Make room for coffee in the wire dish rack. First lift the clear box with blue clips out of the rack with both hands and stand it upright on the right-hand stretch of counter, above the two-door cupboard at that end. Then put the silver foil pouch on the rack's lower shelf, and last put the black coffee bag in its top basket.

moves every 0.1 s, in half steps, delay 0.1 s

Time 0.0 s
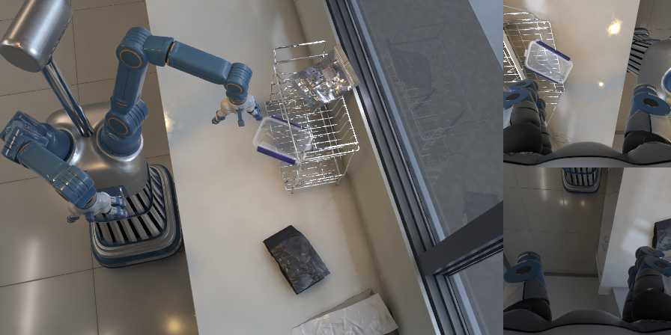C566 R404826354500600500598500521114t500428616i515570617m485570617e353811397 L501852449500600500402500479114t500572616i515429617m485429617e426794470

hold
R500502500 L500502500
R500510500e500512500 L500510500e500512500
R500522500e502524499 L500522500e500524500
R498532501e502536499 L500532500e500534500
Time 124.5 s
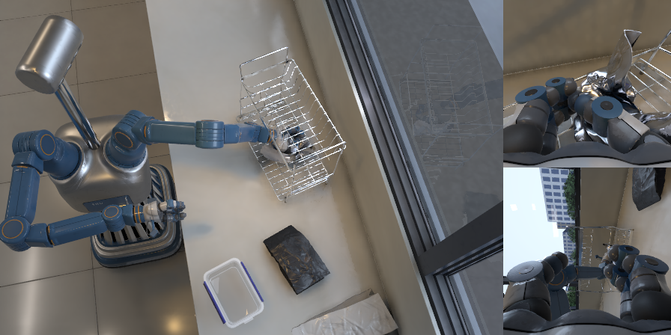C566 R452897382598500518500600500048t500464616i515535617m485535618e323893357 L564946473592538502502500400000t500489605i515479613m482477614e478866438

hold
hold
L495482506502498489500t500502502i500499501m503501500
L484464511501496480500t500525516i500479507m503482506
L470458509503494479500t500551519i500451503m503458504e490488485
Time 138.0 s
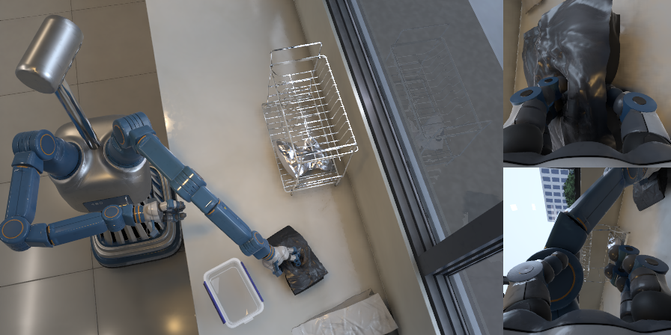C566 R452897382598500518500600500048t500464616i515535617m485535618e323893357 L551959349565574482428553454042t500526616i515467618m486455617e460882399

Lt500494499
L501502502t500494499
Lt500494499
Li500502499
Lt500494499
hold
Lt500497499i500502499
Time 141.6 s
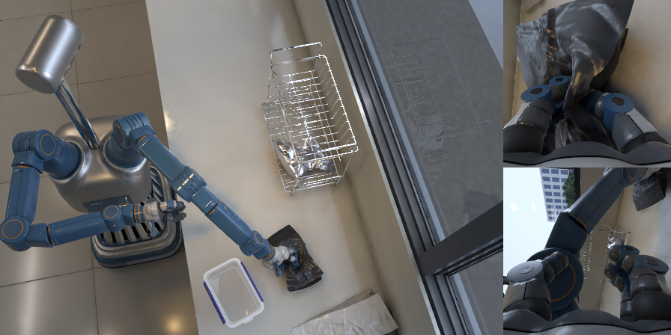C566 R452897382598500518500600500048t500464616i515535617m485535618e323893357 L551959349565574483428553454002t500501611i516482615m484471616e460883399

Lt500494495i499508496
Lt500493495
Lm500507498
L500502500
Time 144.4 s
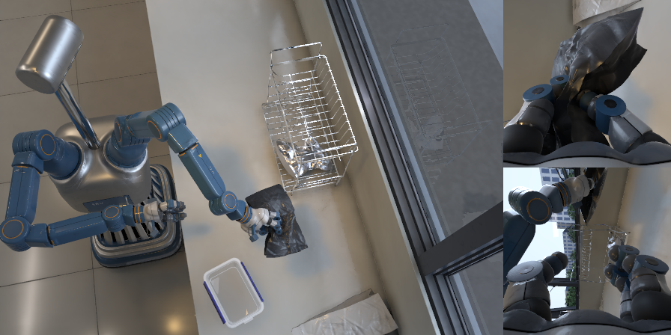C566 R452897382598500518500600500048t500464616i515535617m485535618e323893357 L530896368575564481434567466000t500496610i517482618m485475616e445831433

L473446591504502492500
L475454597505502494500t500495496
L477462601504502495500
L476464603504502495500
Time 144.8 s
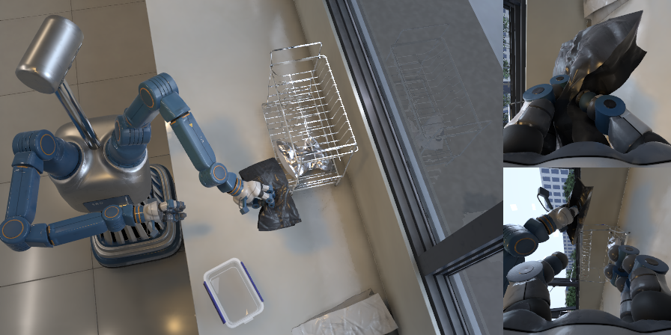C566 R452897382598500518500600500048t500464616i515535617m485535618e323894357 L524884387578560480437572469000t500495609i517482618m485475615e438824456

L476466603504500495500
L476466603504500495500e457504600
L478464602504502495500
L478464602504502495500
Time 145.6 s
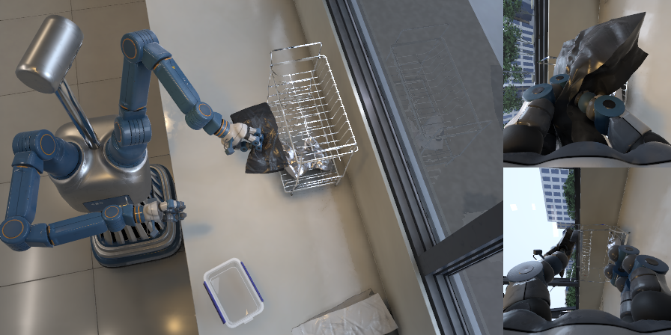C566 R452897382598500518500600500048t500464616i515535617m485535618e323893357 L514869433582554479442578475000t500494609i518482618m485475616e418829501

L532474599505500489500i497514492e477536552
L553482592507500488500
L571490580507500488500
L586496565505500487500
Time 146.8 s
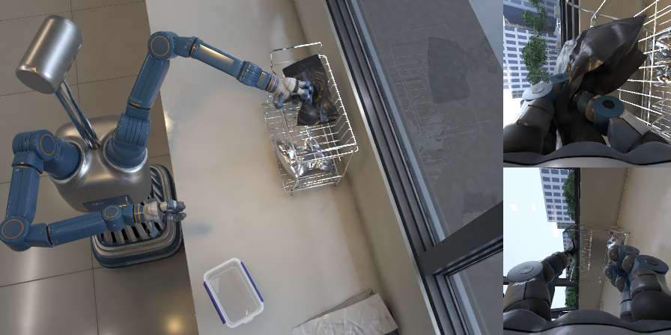C566 R452897382598501518499600500048t500464616i515535617m485535618e323893357 L561867477590538480459590486000t500493607i519482618m485474616e439847514

L528554510490498524500
L518558505489498527500t500498498
L514558503489498527500m499509497
L513552501493498525500
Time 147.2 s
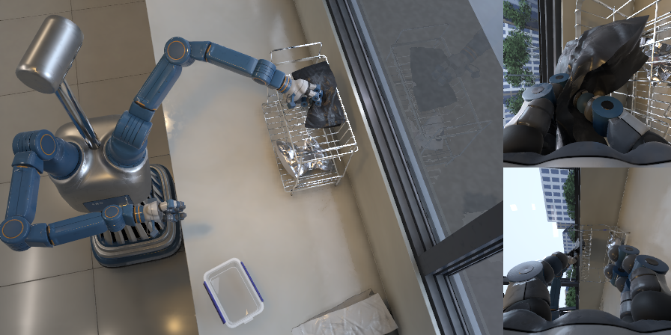C566 R452897382598500518499600500048t500464616i515535617m485535618e323893357 L568880480583551477445581480000t500493608i519481618m485474616e450859515

L510538500495498518500
L503516501497500509500
hold
hold
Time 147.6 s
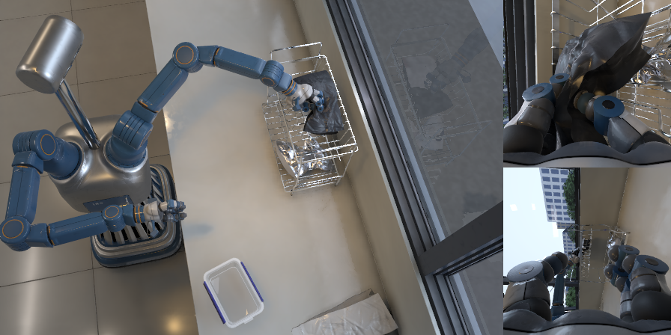C566 R452897382598500518499600500048t500464616i515535617m485535618e323893357 L571888480575561474434572476000t500493608i519482618m486475616e455864514

L500498500502498499500
hold
hold
hold
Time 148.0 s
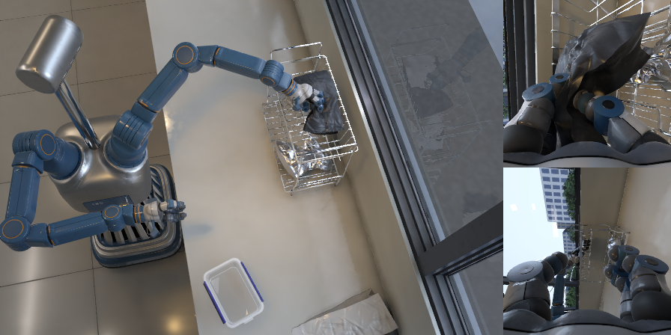C566 R452897382598500518500600500048t500464616i515535617m485535618e323893357 L570888480575561474434572476000t500493608i519482618m486475616e455864514

hold
hold
hold
hold
hold
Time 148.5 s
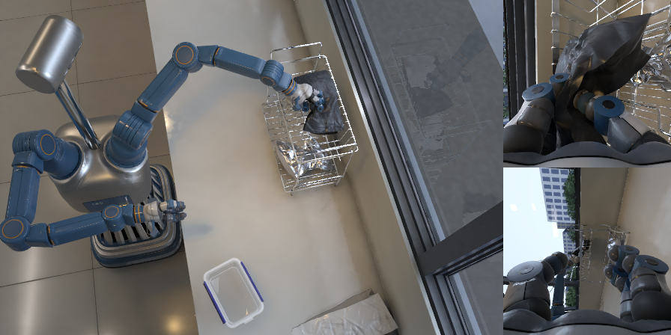C566 R452897382598500518500600500048t500464616i515535617m485535618e323893357 L570888480575560474435572476000t500493608i519482618m485475616e455864514

hold
hold
hold
hold
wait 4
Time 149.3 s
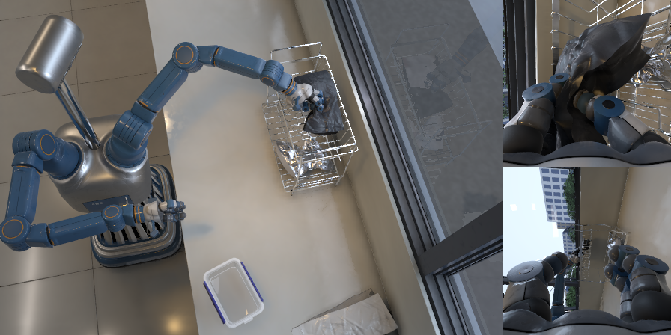C566 R452897382598500518500600500048t500464616i515535617m485535618e323893357 L570888480576560474435572476000t500493608i519482618m485475616e455864514

hold
hold
hold
hold
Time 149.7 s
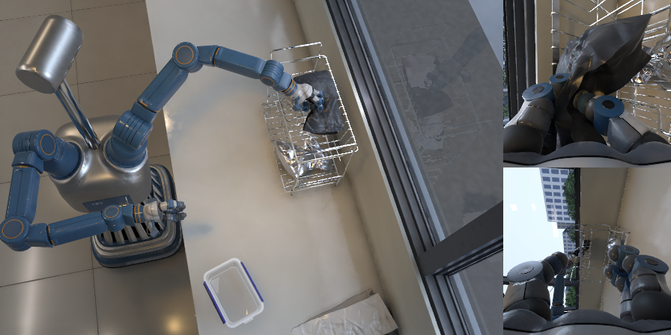C566 R452897382598500518500600500048t500464616i515535617m485535618e323893357 L570888480575560474434572476000t500493608i520482618m485475616e455864514

hold
hold
hold
hold
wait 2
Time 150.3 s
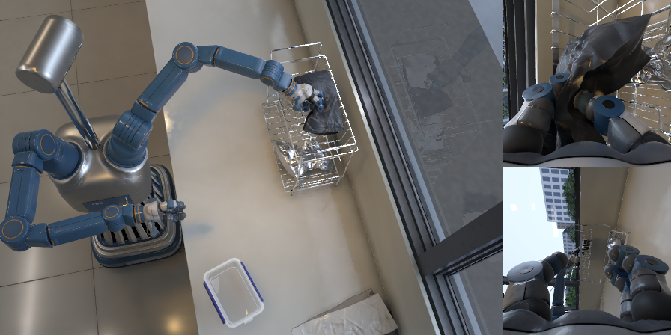C566 R452897382598500518500600500048t500464616i515535617m485535618e323893357 L570888480575560474435572476000t500493608i519482618m485475616e455864514

hold
hold
hold
hold
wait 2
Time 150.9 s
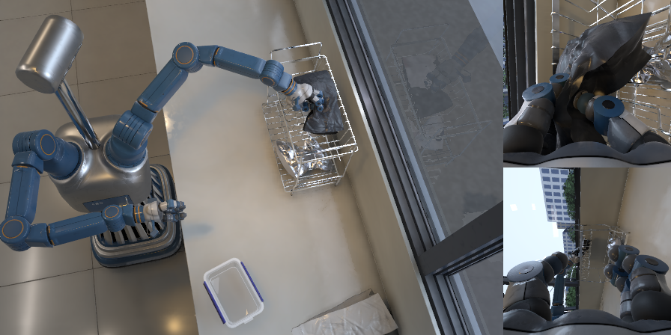C566 R452897382598500518500600500048t500464616i515535617m485535618e323893357 L570888480575560475434572476000t500493607i520482618m485475616e455864514

hold
hold
hold
hold
hold
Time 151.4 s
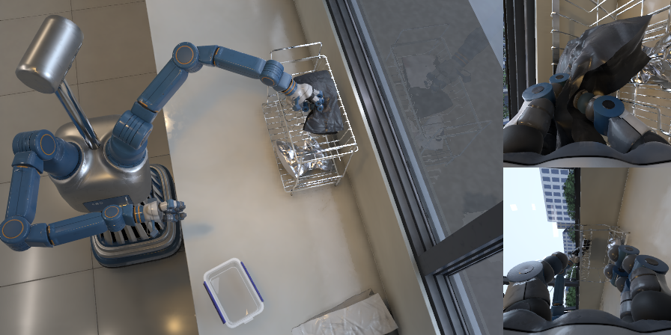C566 R452897382598500518500600500048t500464616i515535617m485535618e323893357 L570888480575560474435572476000t500493608i520482618m485475616e455864514

hold
hold
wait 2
L501498502t500498498
L504496502t500510505i496505496m500502499
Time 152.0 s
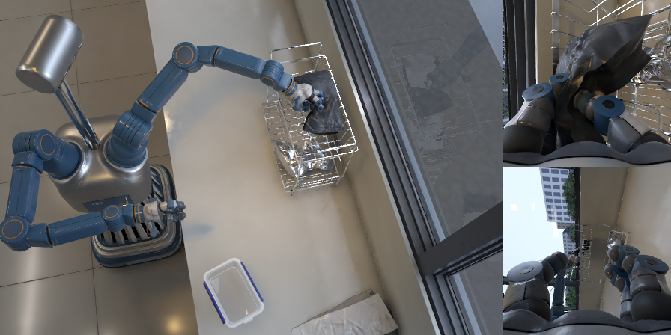C566 R452897382598500518500600500048t500464616i515535617m485535618e323893357 L570888480576560474435572476000t500493608i520482618m485475616e455864514

L504494502t500526509i496490499m500493501
L504496502t500541508i496482499m500487501
L504496502t500541505i497482500m499486502
L504496502t500536499i499484500
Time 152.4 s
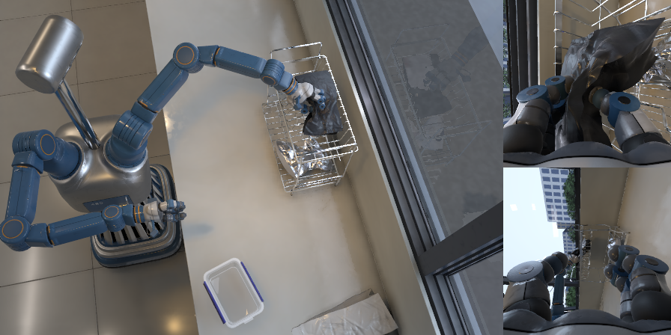C566 R452897382598500518500600500048t500464616i515535617m485535618e323893357 L572887481576560475435572476031t500523617i516471617m485467617e456864514

L504496499t500527496m500495501
L504496499t500520495i500495500m500498500
L503496501t500513496
L503496501
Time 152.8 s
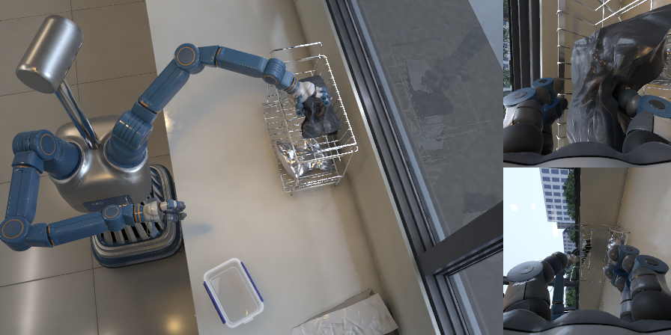C566 R452897382598500518500600500048t500464616i515535617m485535618e323893357 L573886481576560475435572476061t500545613i515462617m485462618e457864513

L501494502t500505499
L497490502t500501501
L483476504t500498502
L471460508t500496503
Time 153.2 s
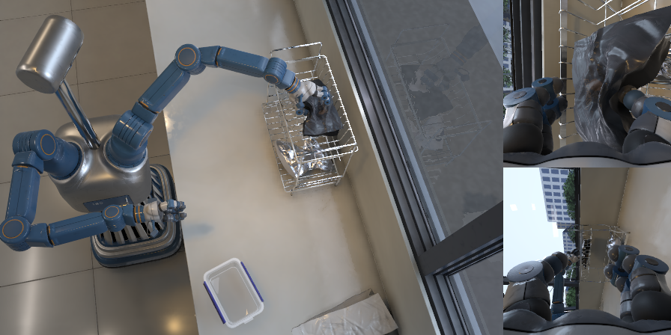C566 R452897382598501518499600500048t500464616i515535617m485535618e323893357 L573885481576560475435572476065t500550613i515462617m485461617e457864512

L461450510t500495503
L456450511t500494502
L446458503t500494501
L432462496t500495501e443472522
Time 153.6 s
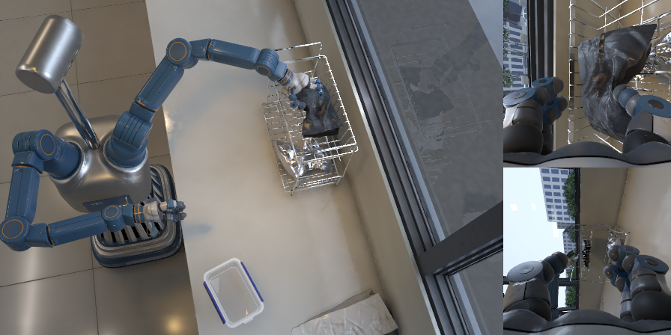C566 R452897382598500518500600500048t500464616i515535617m485535618e323893357 L564874483576560475435572476060t500545616i515462617m485461617e451858514

L417464489
L407468484t500498500
L403472482
L402472480e420480518
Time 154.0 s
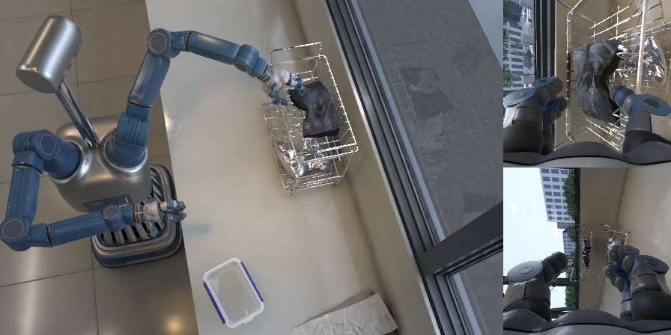C566 R452897382598500518500600500048t500464616i515535617m485535618e323894357 L545867480576560475435572476056t500541616i515462617m485461617e435851519

L404472481
L409474485
L429478488
L453486491
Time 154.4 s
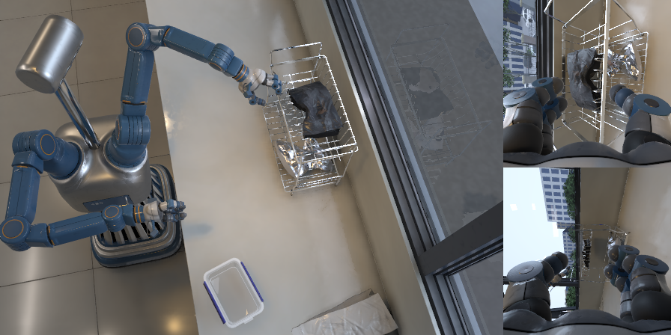C566 R452897382598500518500600500048t500464616i515535617m485535618e323894357 L525861476576560476435572476056t500540616i515462617m485461617e417847522

L478494496
hold
L500498500
hold
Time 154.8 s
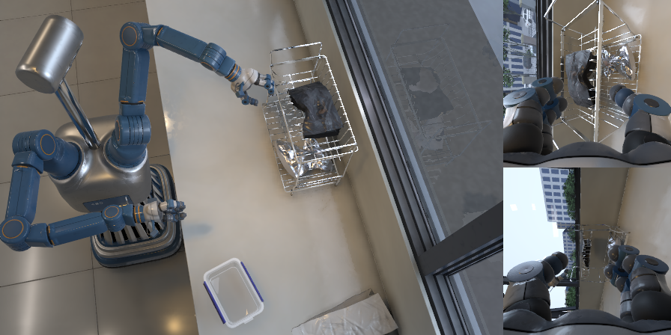C566 R452897382598500518500600500048t500464616i515535617m485535618e323893357 L521860475576560475435572476056t500540616i515462617m485461617e412846522

hold
hold
hold
hold
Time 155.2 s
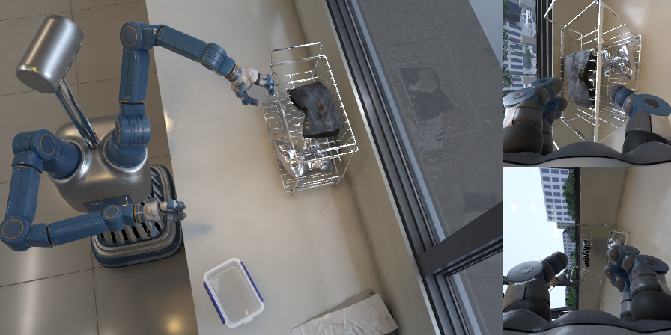C566 R452897382598500518500600500048t500464616i515535617m485535618e323893357 L521860475576560475435572476056t500540616i515462617m485461617e413846522

hold
hold
hold
hold
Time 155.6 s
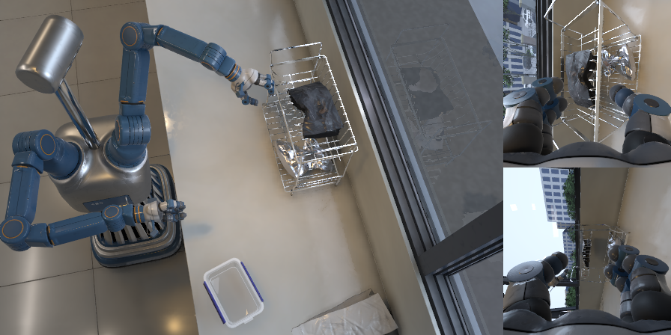C566 R452897382598500518500600500048t500464616i515535617m485535618e323893357 L521860475576560475435572476056t500540616i515462617m485461617e413846522

done
